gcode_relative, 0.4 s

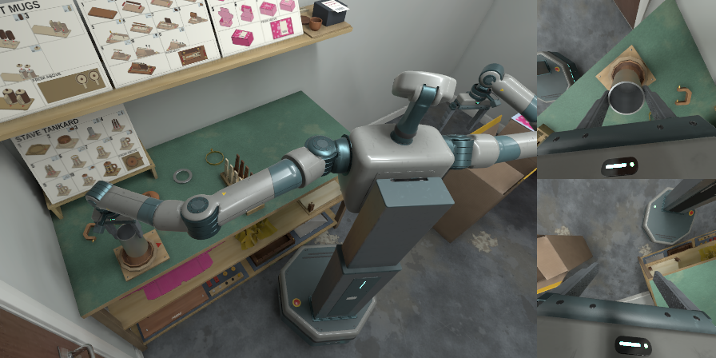R 335 -446 357, 0 0 -100, 0 100 0, 128. L -12 922 176, 1 -1 -100, 2 100 -1, 74. Base. Camera -603 512 1226, 62 -10 -78, -9 -99 6

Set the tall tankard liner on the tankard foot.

T1 G91 G1 X0.1 Y0.4 Z0.1
T2 G91 G1 X-2.2 Y2.5 Z-4.8 A0.0 B0.0 C0.0 S64.5
